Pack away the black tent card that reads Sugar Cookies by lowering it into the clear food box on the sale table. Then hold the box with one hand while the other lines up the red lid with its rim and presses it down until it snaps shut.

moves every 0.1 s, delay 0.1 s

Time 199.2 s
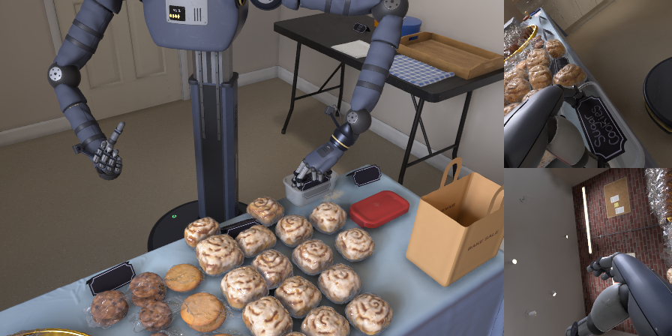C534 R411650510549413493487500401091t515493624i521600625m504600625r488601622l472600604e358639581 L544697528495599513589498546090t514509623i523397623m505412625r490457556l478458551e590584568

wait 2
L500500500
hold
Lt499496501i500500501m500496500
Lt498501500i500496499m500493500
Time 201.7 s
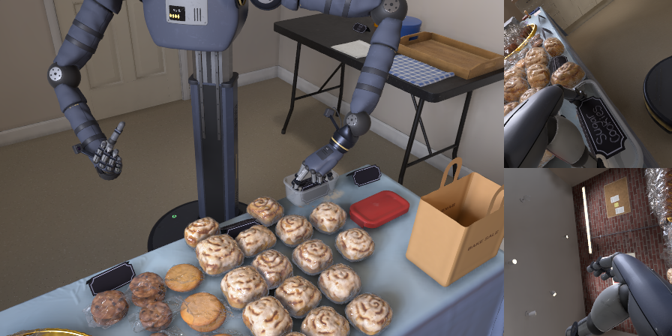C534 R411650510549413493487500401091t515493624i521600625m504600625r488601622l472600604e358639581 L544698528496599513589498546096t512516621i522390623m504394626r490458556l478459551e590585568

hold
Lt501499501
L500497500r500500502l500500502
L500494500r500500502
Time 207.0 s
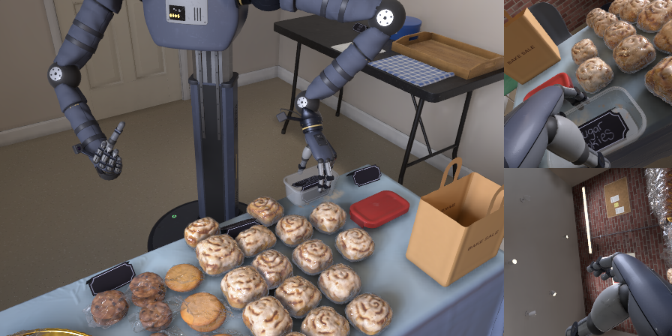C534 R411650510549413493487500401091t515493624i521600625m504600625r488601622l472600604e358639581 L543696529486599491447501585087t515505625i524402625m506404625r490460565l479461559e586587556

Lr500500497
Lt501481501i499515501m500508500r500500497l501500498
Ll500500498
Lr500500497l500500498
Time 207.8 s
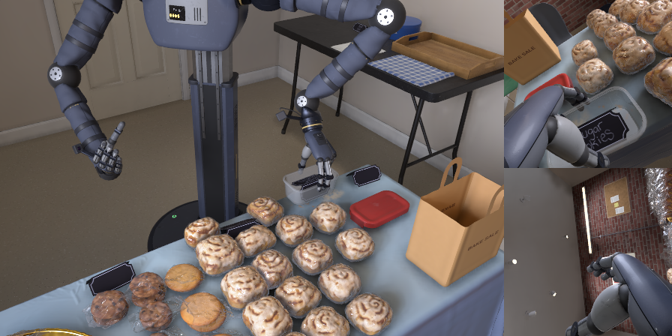C534 R411650510549413493487500401091t515493624i521600625m504600625r488601622l472600604e358639581 L543694529486599491447501585082t515503625i524404625m506407625r490460558l479460553e587585558

L496471499
R502499499 L489463497500501500500r500499499l500499499
R504498497 L482460492
R508497493 L479461478500503500500
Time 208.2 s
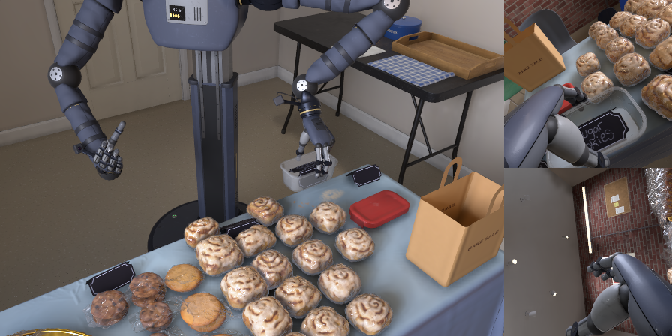C534 R412649509549413493487500401091t515493624i521600625m504600625r488601622l472600604e359639580 L539679527486599491448501585082t515503625i524404625m506407625r490458557l478459551e591579569

R512495490 L477462464500505500500r500499499l500499499
R516494487 L470465458500508500500
R518493486 L461467458500510500500
R518492486 L452468463500511500500e487509463
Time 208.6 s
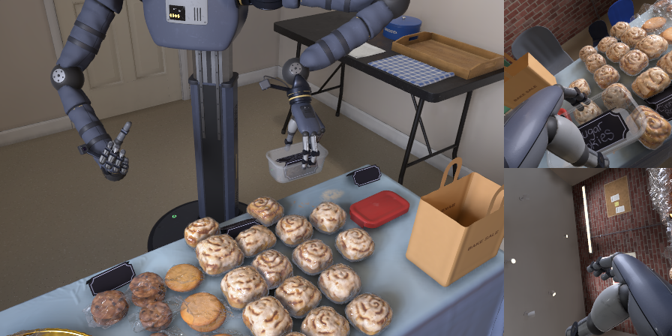C534 R420646503549413493487500401091t515493624i521600625m504600625r488601622l472600604e363640577 L523661508485599493460501591082t515503625i524404625m506407625r490458556l478458551e589579562

R518492486 L447468470499512500500
R518493486 L444469479500512500500
R518492486 L444467484499512501500
R517491487500500501500 L446468491499511501500
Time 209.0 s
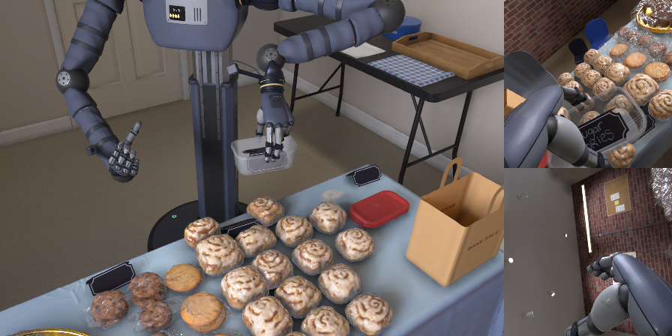C534 R427644498549413494487500401091t515493624i521600625m504600625r488601622l472600604e368640572 L501649500484599495475501597082t515503625i524404625m506407625r490458556l478458551e580583543

R514491490 L449468496500511500500
R509491493 L452468501500512500500e469490464
R505491496 L455468505499512500500
R503493499 L459468508499512500500
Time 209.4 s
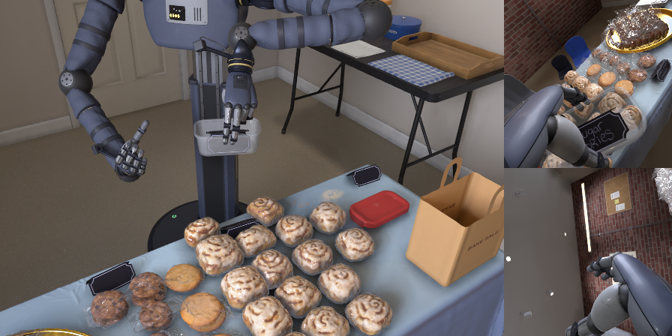C534 R432640494550414494487500401091t515493624i521600625m504600625r488601622l472600604e370639570 L480635500484599497492501600082t515503625i524404625m506407625r490458556l478458551e567580527

R501496500 L462469510500512500500t500483502r500499500
L464470508500511500500
L465474504500509500500
L462481496500507500500e467488480
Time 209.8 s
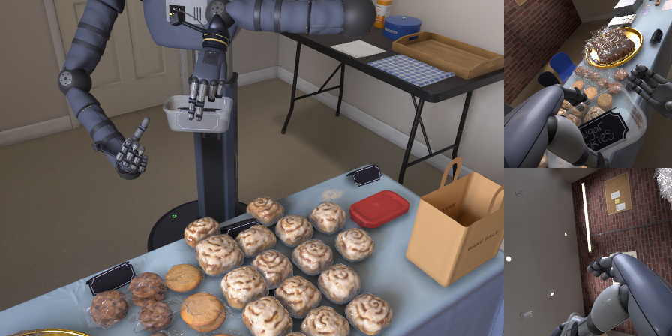C534 R432639494550414493487500401091t515493624i521600625m504600625r488601622l472600604e370639569 L462621503484599500510502599083t514504625i524404625m506407625r490457556l478458551e554575517

L458488490500505501500e463491480
Re500500498 L456496487e459496481
L457501487500501500500e458501483
Re498502500 L461503488e461501487
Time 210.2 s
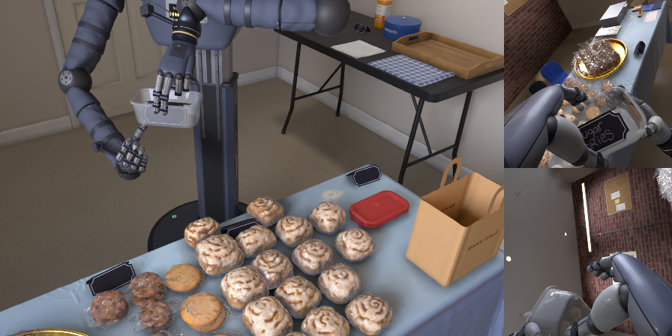C534 R432639494550414493487500401091t515493624i521600625m504600625r488601622l472600604e370638569 L445620498484599501514501599083t514504625i524404625m506407625r490457556l478458551e537573509

L466502489
L476502493
L485499495
L493500498t502482502
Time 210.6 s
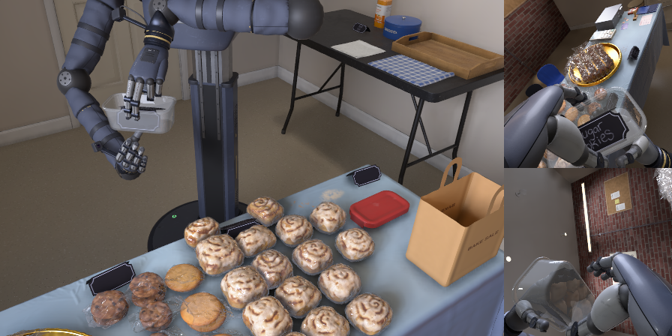C534 R432639494550414493487500401091t515493624i521600625m504600625r488601622l472600604e370639569 L433621494484599501514501599083t514504625i524404625m506407625r490457556l478458551e525573506

hold
hold
hold
L500504500
L500509500
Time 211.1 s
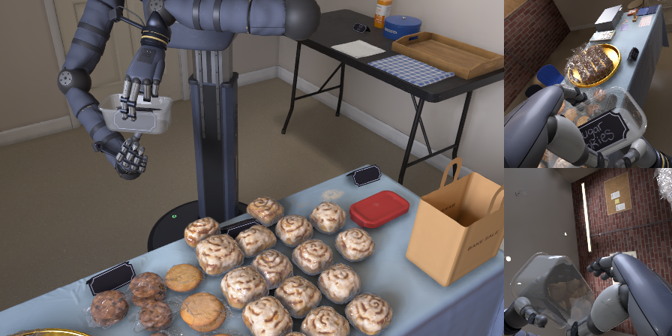C534 R432639494550414493487500401091t515493624i521600625m504600625r488601622l472600604e370639569 L433621494484599501514501599083t515504625i524404625m506407625r490457556l478458551e525573506

L500514500
L500515500
L500513500
L500509500
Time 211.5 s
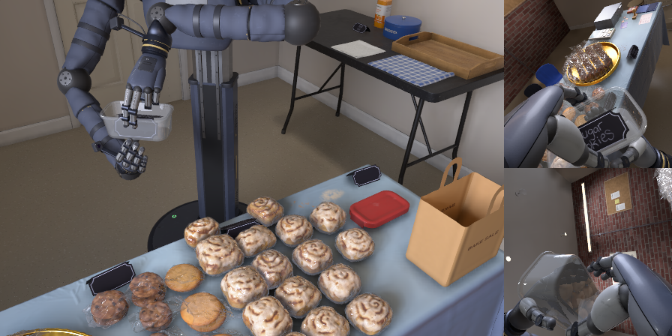C534 R432639494550414493487500401091t515493624i521600625m504600625r488601622l472600604e370639569 L433627494484599501514501599083t515504625i524404625m506407625r490457556l478458551e525577506

L500504501
hold
hold
L501500500
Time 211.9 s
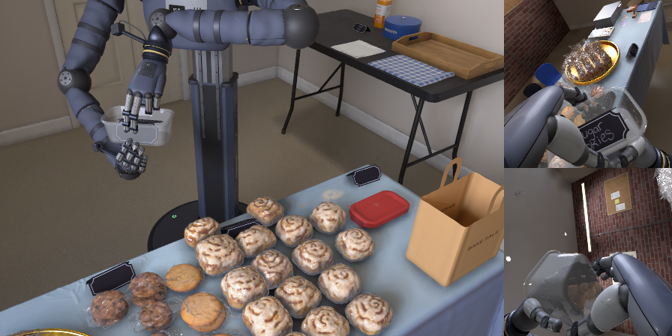C534 R432639494550414493487500401091t515493624i521600625m504600625r488601622l472600604e370639569 L433629494484599501514501599083t515504625i524404625m506407625r490457556l478458551e525578506

Rt500505500i500496500m500496500r500496500l500501500
Rt500513500i500488500m500488500r500488500l500495503
Rt500513500i500488500m500488500r500488500l501493503
Rt500512500i500489500m500488500r500488500l501491504
Rt500507500i500497500m500499500r500496500l500492503
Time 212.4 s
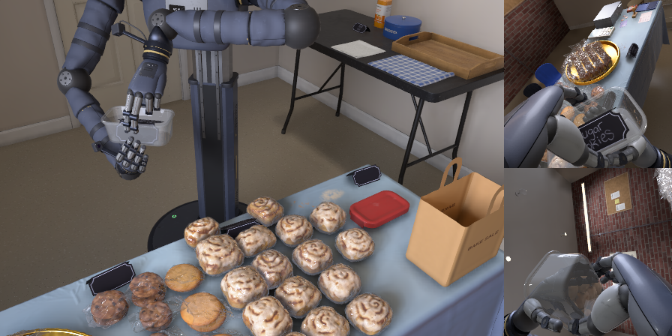C534 R432639494550414493487500401072t515503624i521590625m504590625r488589622l472595607e370639569 L433629494484599501514501599083t515504625i524404625m506407625r490457556l478458551e525578506

Rt501525499i500489501m500496500
Rt502541494i499481500m500492499r500496500
Rt502545492i499477499m500489499r500495500
Rt502544490i499475497m500487498l500498500
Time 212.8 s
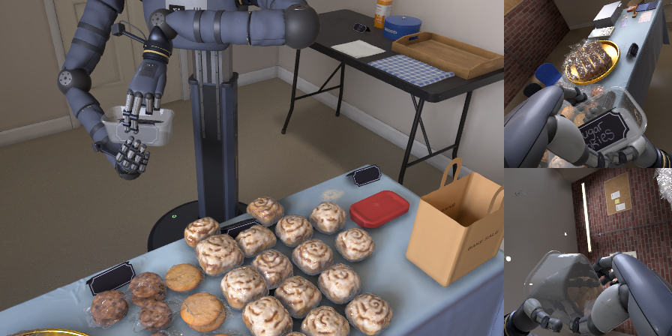C534 R432639494550414494487500401069t516506625i520590625m504590625r487589622l472587610e370639569 L433629494484599501513501599083t515504625i524404625m506407625r490457556l478458551e525578506

hold
Ri500475498r501494500
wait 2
Lt497506499i499504502m500493500
Lt497508498i501493498m501491499
Lt497508498i501491498m501491500
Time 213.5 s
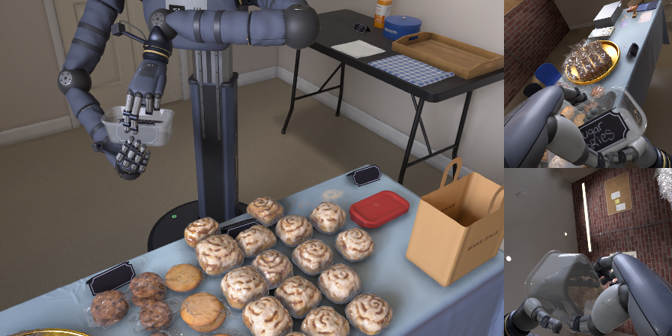C534 R432639494550414494487500401069t515506624i521590625m504590625r488589622l472586609e370639569 L433629494484599501513501599092t514509624i524402625m506402625r490457556l478458551e525578506

Lt498509497i502491498m500491499
Li499496499m499491499
Lt500503499i498498500m498492499
Li497499500
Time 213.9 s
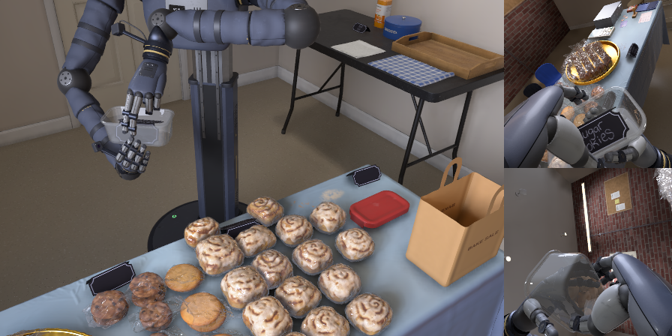C534 R432639494550414493487500401069t516506624i521590625m504590625r488589622l472586609e370639569 L433629494484599501514501599096t512517621i523393623m505390624r490457556l478458551e525578506

Lt500499501m499496500
Li499497499m499497500
Lm499497500
Li500497499
Li500497499
L500499500
L500494500
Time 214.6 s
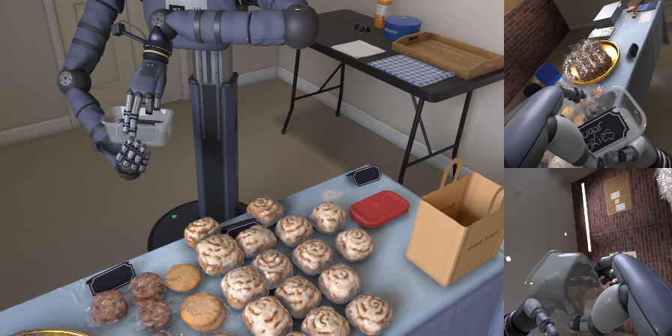C534 R432639494550414493487500401069t516506624i521590625m504590625r488589622l472586609e370639569 L433629494484599501514501599096t512516621i522388621m504385624r490457556l478458551e525578506

L500488500e500489499
L502479501
L506473501
Rt501544490m501487498r500494500 L516476502501498500500
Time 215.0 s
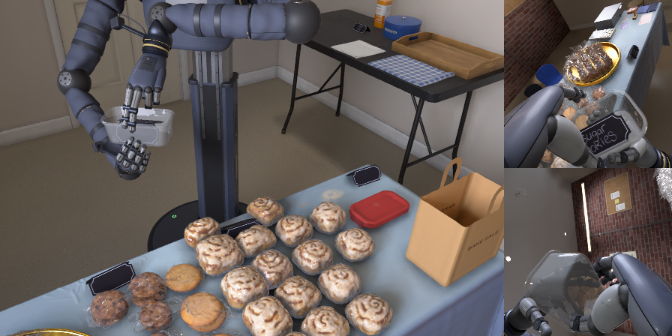C534 R432639494550414493487500401069t516506624i521590625m504590625r488589622l472586609e369639569 L434622494484599501514502599096t512516621i522387621m504385624r490457556l478458551e526572506

L528483504501497500500
L541492505500496500500
L550497505500495500500e545496516
Re502499499 L553500506500495500500
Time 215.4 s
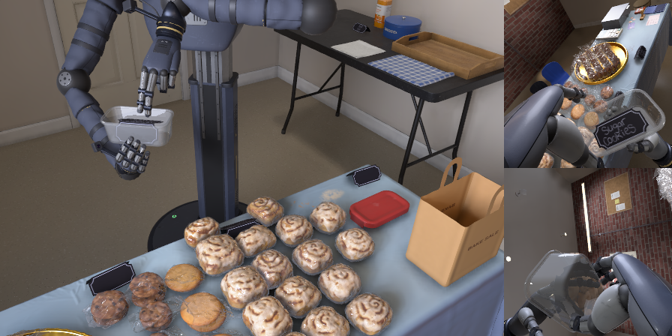C534 R432639494550414493487500401069t515506624i521590625m504590625r487589622l472586609e369640569 L451616496483599500507501600096t512516621i522387621m504385624r490457556l478458551e542570511

L553501506500495500500
L551504506500494499500
L549511505501493499500
L546517499501493500500
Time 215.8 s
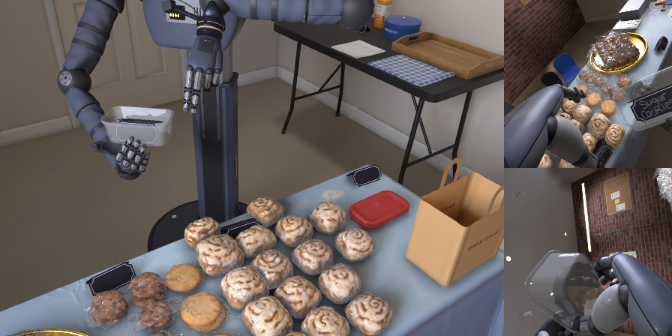C534 R432639494550414493487500401069t515506624i521590625m504590625r487589622l472586609e370639569 L471617498483599498500502600096t512516621i522387621m504385624r490457556l478458551e562572523

L543523495500493500500
L543527493500492499500
L545528493500492499500
L546528496500492500500
